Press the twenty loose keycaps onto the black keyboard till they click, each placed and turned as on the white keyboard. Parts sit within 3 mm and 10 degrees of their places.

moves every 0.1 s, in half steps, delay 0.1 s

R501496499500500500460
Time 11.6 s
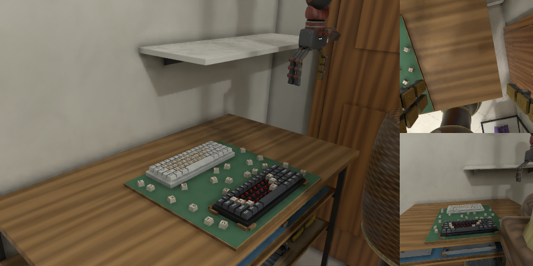C521 R594565544500600500579500561132e626421477

R497486494500502500460
R489470489500504500460
R475454474500508500500
R458448460500512500500
R446460450500516500460
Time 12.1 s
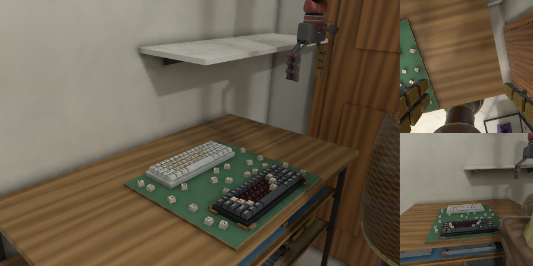C521 R591558541500600501582499558122e626419473

R439480445499516501460
R439494445499518501460
R440498447499518501460
R441498445499518501460
R443498444499516501460
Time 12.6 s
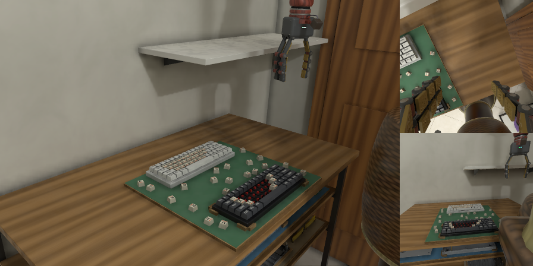C521 R575555528501600501590499544087e622416465

R443496447499518501460
R443496447499518501460
R441496448499518501460
R444498448499516501464
R454498458499514501500
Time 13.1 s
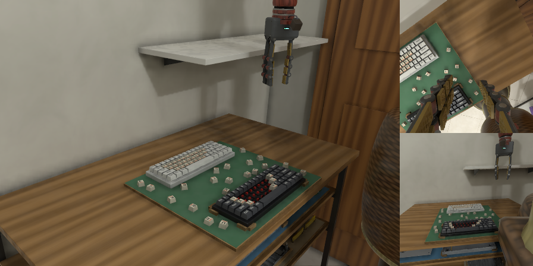C521 R559555514501600501596499530044e617416460

R472498471499510501500
R489496486
R497496494
hold
hold
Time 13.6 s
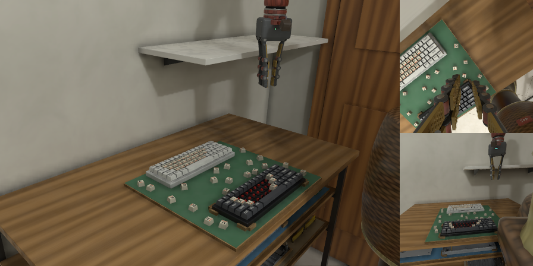C521 R553555509500600500597500524022e614416458

hold
hold
R506496500
R507494499
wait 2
R503496500
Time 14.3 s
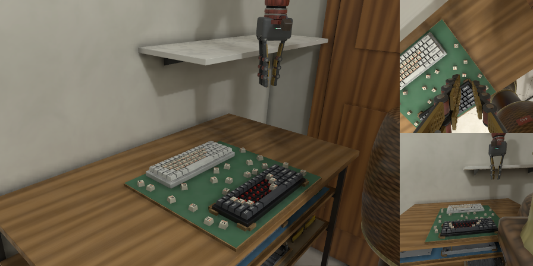C521 R553555509500600500597500524022e614416458

hold
hold
R504502499
R504512499e496518504
R503524500e496532504
R503534500e497544503
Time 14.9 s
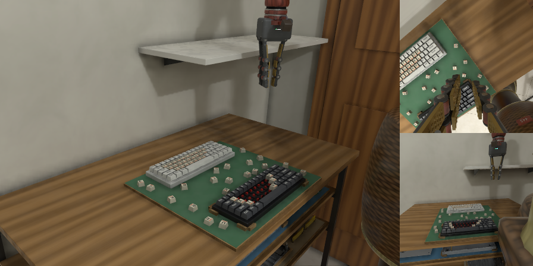C521 R553556509500600500597500524022e614417458

R503540500e496546504
R504552499e491550508
R503550500e491550508
R503548500e493550507
R503542500e496548504
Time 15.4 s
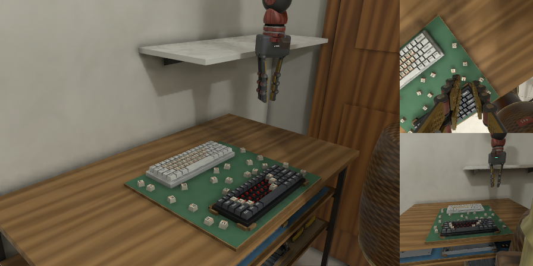C521 R553568509500600500597500524022e613429459

R504542499e496546504
R503538500e497544503
R503540500e496546504
R503538500e497546503
R503540500e496546504
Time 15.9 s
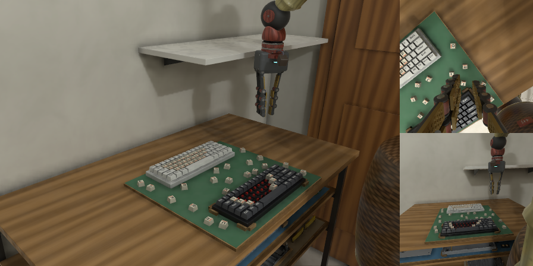C521 R553579509500600500597500524022e613440459

R501538499e497544503
R501540499e496546504
R503540500e496546504
R503540500e496546504
R503538500e496544504
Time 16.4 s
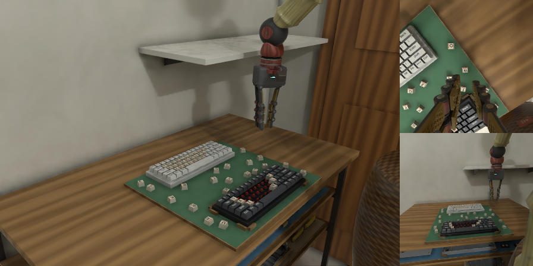C521 R553590509500600500597500524022e613451459

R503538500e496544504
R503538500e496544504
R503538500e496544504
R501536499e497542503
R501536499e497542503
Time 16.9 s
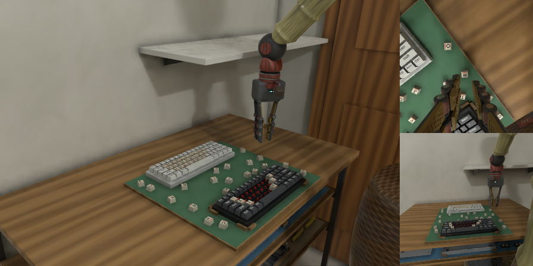C521 R553601509500600500597500524022e613462459

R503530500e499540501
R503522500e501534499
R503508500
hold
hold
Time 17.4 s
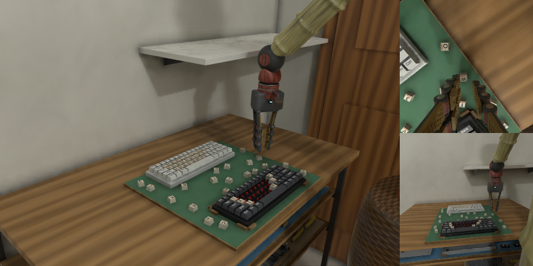C521 R553609509500600500597500524022e614470458

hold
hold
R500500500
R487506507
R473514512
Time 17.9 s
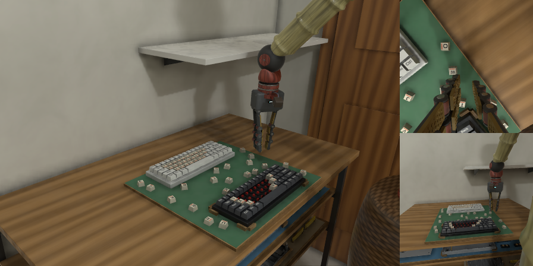C521 R553608509500600500597500524022e614470458

R464518518501500501500
R466518516
R481508510
R494500503
hold
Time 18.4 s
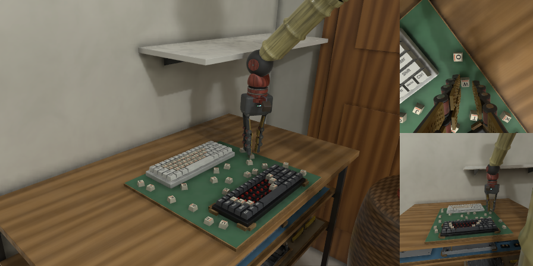C521 R545613512500600500597500524022e607474463

hold
R501506499499498501500
R500512497499496501500
R501514499
R503510500
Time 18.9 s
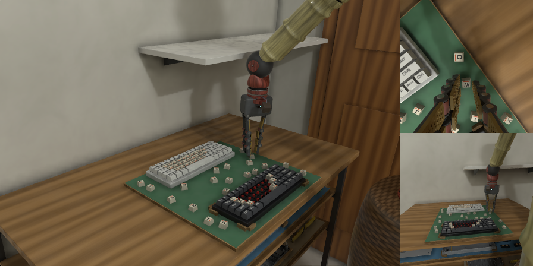C521 R545614512499600500597501525022e607475463

R504506499
hold
R501498499
R503498500500500500489
hold
hold
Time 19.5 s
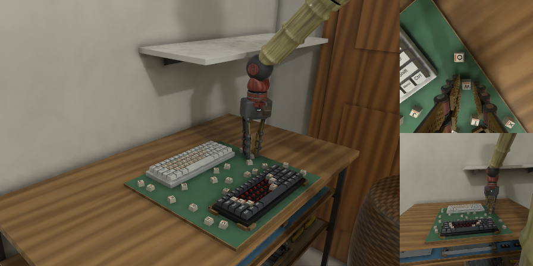C521 R545616512499600500597501526022e606476464

hold
hold
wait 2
R501496499500500500496
hold
hold
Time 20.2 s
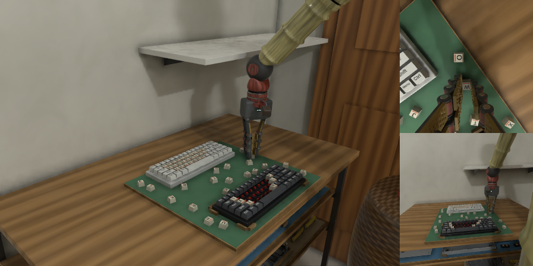C521 R545616512500600500597501526015e606476464

hold
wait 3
R500480494500490500500
R499462484500474500500
R493446467501450501500
R491448450500428500500
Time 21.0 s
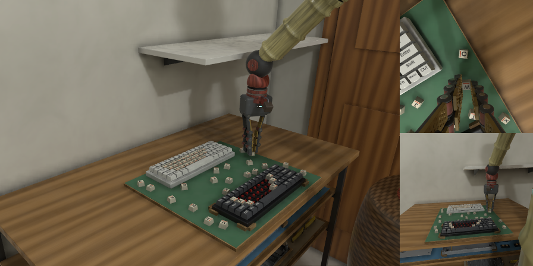C521 R545612510500600500593500537015e607474462

R488464442500414500500
R487484440500410500500
R487496440499410501500
R485496442499410501500
R487498440499410501500
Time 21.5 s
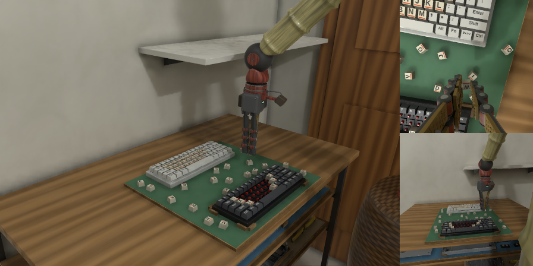C521 R541606495499600500541500591015e610470453

R487498440500410500500
R487496440500410500500
R487496440500408500500
R487498440499408501500
R488498442499410501500
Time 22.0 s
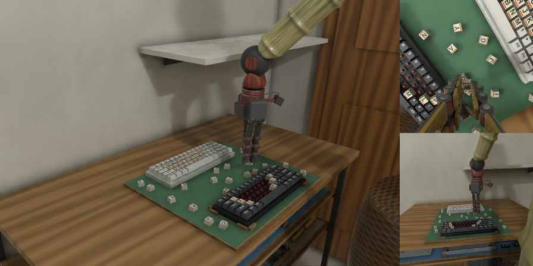C521 R536606480500600501462499593015e610469447

R490496440499410501500
R488496439499410501500
R487496440500410500500
R487496440500410500500
R487496440499410501500
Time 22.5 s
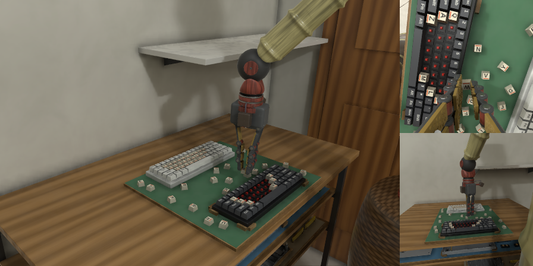C521 R533606465500600501407500537015e609468442

R487496440499410501500
R488496442499408501500
R487496440499408501500
R488496442499412501500
R488498445500418500500
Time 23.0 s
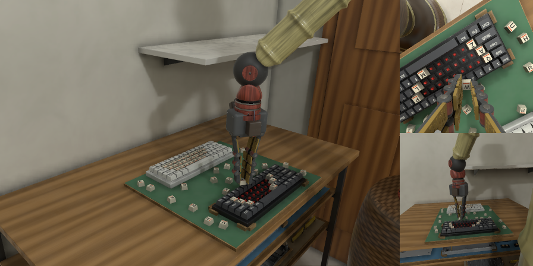C521 R528606449500600500409500459015e608468436

R492502460500436500500
R495506474499460501500
R500504489499482501500
hold
hold
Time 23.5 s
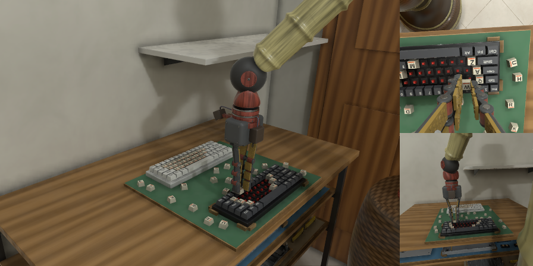C521 R526607442500600500433500426015e606469433

hold
R500498494500500500500
R499500490
R500502489
R502506493
R503508497
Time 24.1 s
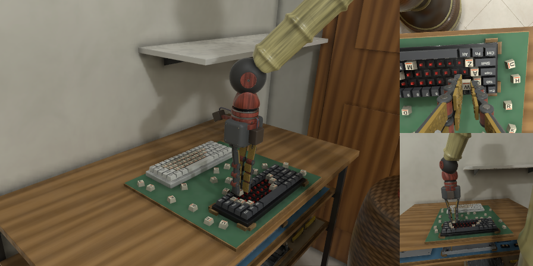C521 R526608440500600500433500426015e605469433

R501508499
R501506501
R503502500500500500510
R503498500500500500504
hold
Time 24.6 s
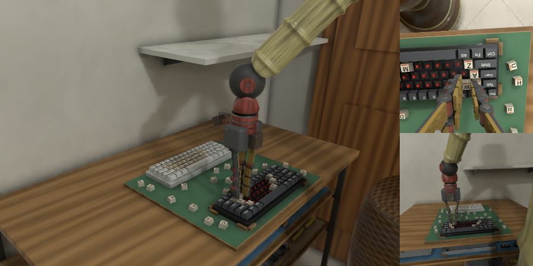C521 R526610440500600500433500426015e604470433

hold
hold
hold
hold
R501494499500500500489
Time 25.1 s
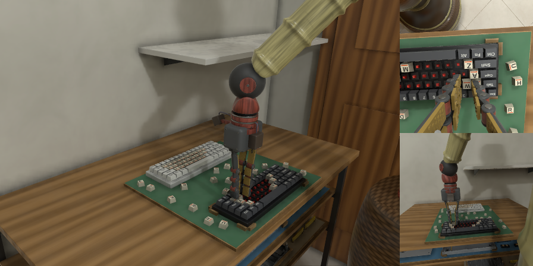C521 R526610440500600500433500426019e604470433

R501492499500500500481
hold
hold
R503496500
R503498500
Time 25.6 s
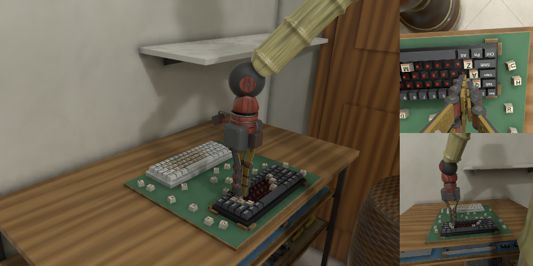C521 R526610440500600500433500426000e604470433

R503502500
R503510500
R503516500
R503520500
R503520500
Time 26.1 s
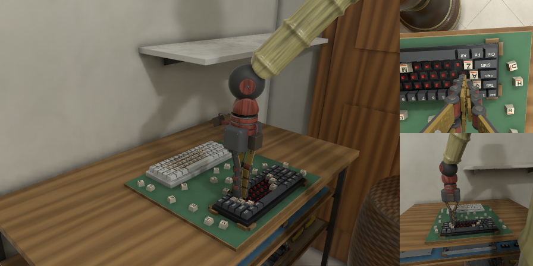C521 R526611440500600500433500426000e603471433

hold
hold
R500498506499496499516
R495478518497494500500
R487474538499490501500
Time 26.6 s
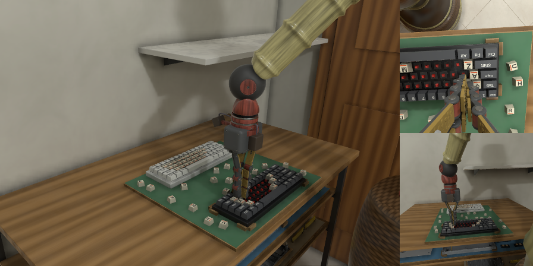C521 R526611440500600501433500425000e602471433

R481478552500486503500
R479494556500482500500
R479506553500482500500
R485520537
R495526518501494501500
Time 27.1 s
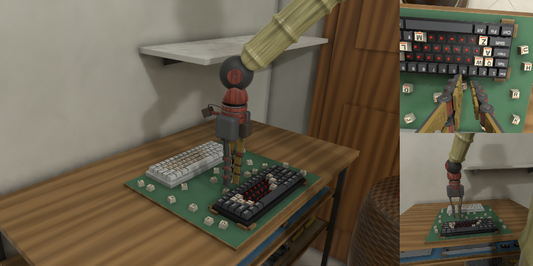C521 R520609452500600499443499418020e600472438

R501518504
hold
hold
R503496500
hold
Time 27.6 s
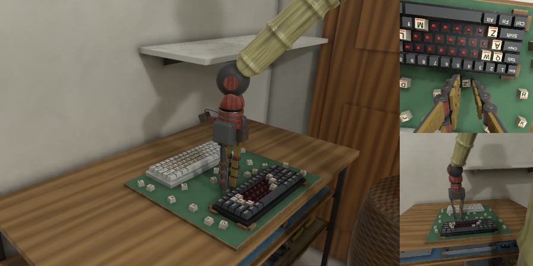C521 R519613455500600500445500416022e597474439

R503504500
R503510500500498500500
R503512500
R501508499500498500500
hold
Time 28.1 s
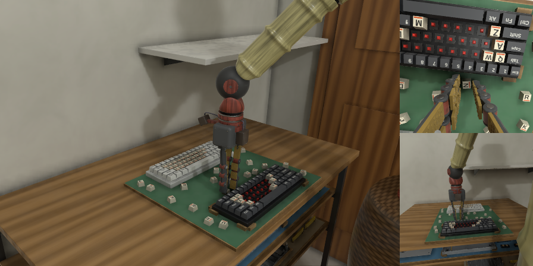C521 R519615455500600500446500416022e596475440

hold
R503498500500500500489
R503498500
hold
hold
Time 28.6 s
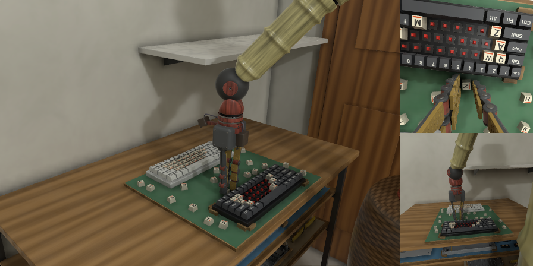C521 R519616455500600500447500415021e595475440

hold
R503496500
hold
R503496500501500501496
hold
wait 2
